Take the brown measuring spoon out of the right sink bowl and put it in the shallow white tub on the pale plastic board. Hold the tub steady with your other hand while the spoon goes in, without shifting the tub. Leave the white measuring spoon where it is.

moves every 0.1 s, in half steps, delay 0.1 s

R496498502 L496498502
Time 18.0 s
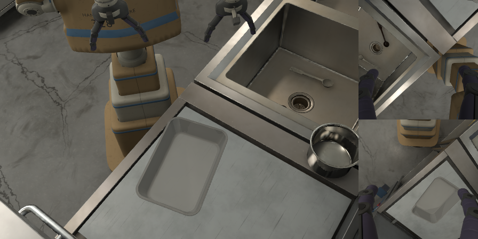C556 R443692445500600500599500514126t500426646i500574647e394644490 L523718473500600500401500485126t500575646i500426647e542646526

R496502502 L496500502
R496510502e503516496 L498510501e491506504
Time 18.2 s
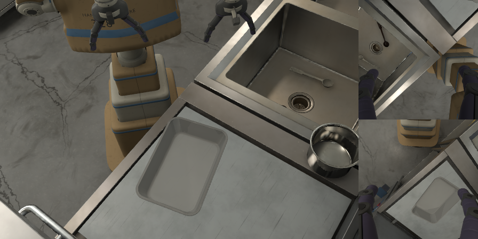C556 R443692445499600500599500514126t500426646i500574647e394644490 L523718473500600500401500485126t500575646i500426647e542646526

R496522502e503528496 L499522503e486514507
R496534502e503538496 L496532502e486526507
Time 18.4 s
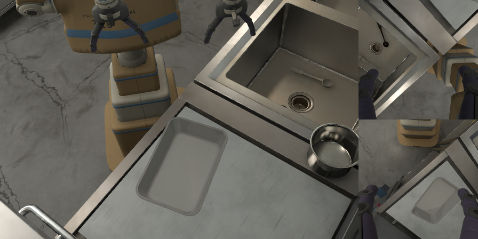C556 R443695445499600500599501514126t500426646i500574647e394647490 L523721473500600500401500485126t500575646i500426647e540648527

R497544504e502542495 L496542502e490532503
R497550504e500542496 L498550501e494538501
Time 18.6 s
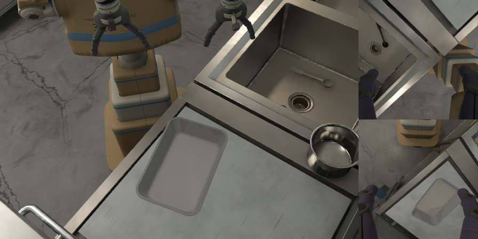C556 R443700445499600500599501514126t500426646i500574647e393651490 L523726473500600500401500485126t500575646i500426647e539651528

R498548501e499542494 L498546501e496538500
R496542502e502544495 L496540502e496538500
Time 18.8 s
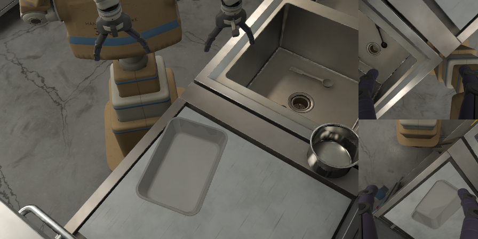C556 R443706445499600500599501514126t500426646i500574647e393655490 L523732473500600500401500485126t500575646i500426647e539655528

R496538502e502544495 L497538504e496538500
R497540504e502542495 L497538504500500500500e496538500
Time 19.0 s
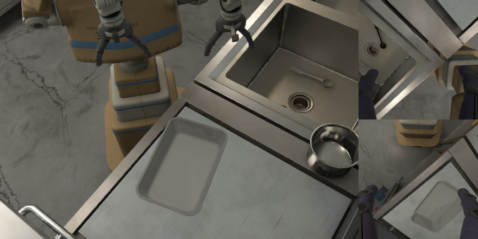C556 R443710445499600500599500514126t500426646i500574647e393659489 L523736473500600500401500485126t500575646i500426647e538659528

R496538502e502542495 L496536502e495538498
R496536502e502542495 L498536501e495538498
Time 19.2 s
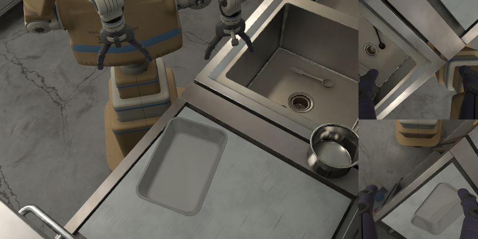C556 R443715445499600500599500514126t500426646i500574647e393664489 L523741473500600500401500485126t500575646i500426647e538663528

R496538502e502544495 L498538501e497540499
R497540504e502544495 L497540504e497540499
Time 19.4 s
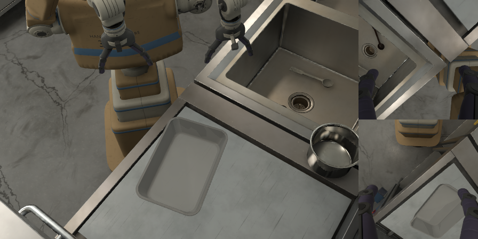C556 R443719445499600500599500514126t500426646i500574647e393668489 L523745473500600500401500485126t500575646i500426647e538668529

R497542504e502544495 L497540504e497540499
R497538504e502544495 L498538501e496538497
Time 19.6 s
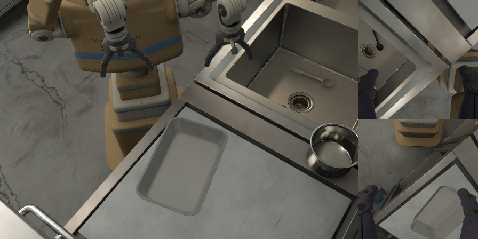C556 R443724445499600500599500514126t500426646i500574647e392672489 L523750473500600500401500485126t500575646i500426647e537672529

R498538501e502544495 L498538501e496540497
R496540502e501544493 L496540502e499542498
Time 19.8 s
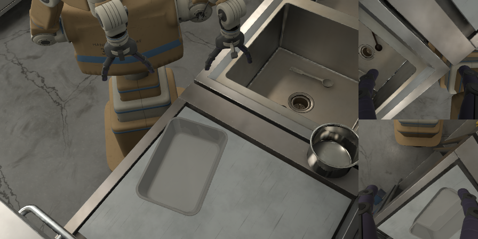C556 R443730445499600500599500514126t500426646i500574647e392677489 L523756473500600500401500485126t500575646i500426647e537677529

R496540502e502544495 L497538504e499542498
R496532502e505544496 L497530504e498540501
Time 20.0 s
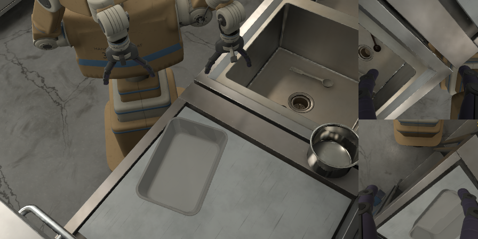C556 R443733445500600500599500514126t500426646i500574647e392681488 L523759473500600500401500485126t500575646i500426647e537681529

R498522501502500499500e506540495 L499518503e494532501
R498512501e505524493 L498506501e496518500
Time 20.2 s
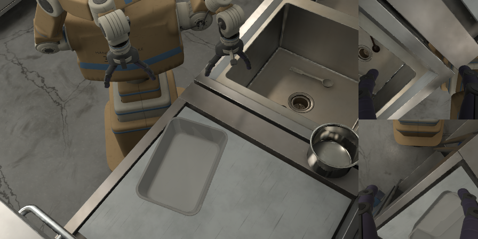C556 R443736445500600501599500514126t500426646i500574647e392685488 L523762473500600500401500485126t500575646i500426647e536685530

L496498502
hold
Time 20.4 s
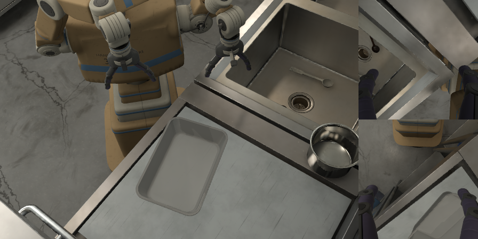C556 R443736445500600501599500514126t500426646i500574647e392686488 L523761473500600500401500485126t500575646i500426647e536685530

hold
L498500501
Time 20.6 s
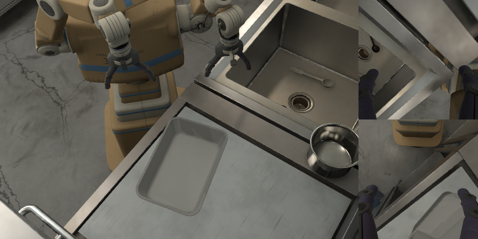C556 R443736445500600501599500514126t500426646i500574647e392686488 L523761473500600500401500485126t500575646i500426647e536685530

Rt500503500i500497500 L501500502t500497500i500504500
R498500492498502496500t500512500i500488500 L518500509495496498500t500488500i500512500e520512510
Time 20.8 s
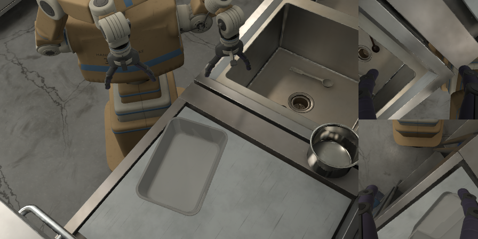C556 R443736445500600501599500514126t500426646i500573647e392686488 L523762473500600500401500485126t500574646i500427647e536685530

R497502479498506492500t500512500 L543500519489490496500t500488500i500512500e537526526
R496504464498512487500t500510499i500490499 L570500530486484494500t500490500i500511500e542534549
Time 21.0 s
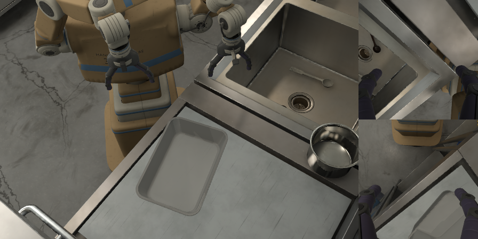C556 R443737443502600500599497512111t500436646i500563647e391686486 L528762475501600496402500482111t500564646i500437647e540688533

R496504455498514483500t500507500i500490500 L587500537482480491500t500493500i500511500e532534565
R495504449497514481500t500505500i500489500 L597502539481476489500t500495500i500511500e525536573
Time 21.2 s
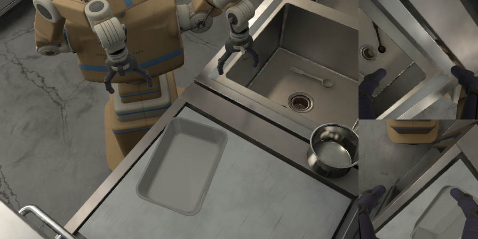C556 R443737438508600500599492507101t500441646i500558647e389686483 L537762478503599490403501475100t500559646i500443647e544692541

R496504451496514482500t500505500i500488500 L597502539481476489500t500495500i500511500e514534569
R497506448496516482500t500506500i500489500 L600502540481476489500t500494500i500511500e499530572
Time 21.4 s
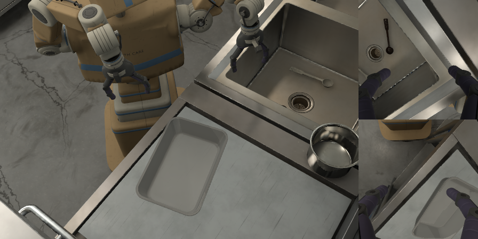C556 R443738432515599498599485502090t500444646i500551647e386686479 L548763482507598483406501466090t500556646i500450647e546696549

R498504450497516481500t500507500i500489500 L601502542480476487500t500493500i500511500e496530569
R496504451497514481500t500508500i500488500 L600504540480474487500t500492500i500504500e503538561
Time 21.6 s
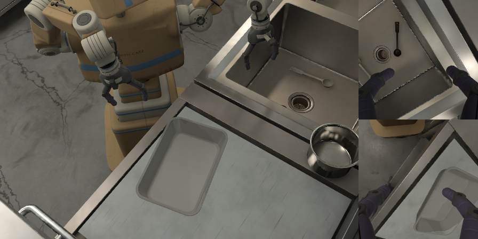C556 R443739426521598497598478496079t500448646i500544647e384687476 L559764486512597477409502458079t500552646i500456647e546700557

R496504451496514482500t500508500i500488500 L597508539479474488500t500492500i500505500e497534557
R498506450496514482500t500508500i500488500 L589524536479476488500t500492500e497538553
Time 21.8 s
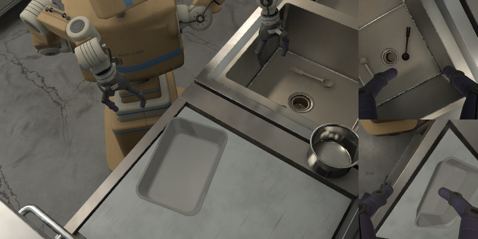C556 R443739421528596494596472492067t500454646i500537647e381688472 L570765489518594471414501450072t500547646i500458647e546704563

R496504451495514480500t500508500i500494500 L577542534480476487500t500503500i500502500
R496506451495516480500t500508500i500495500 L559566525487484491500t500495499i500514498
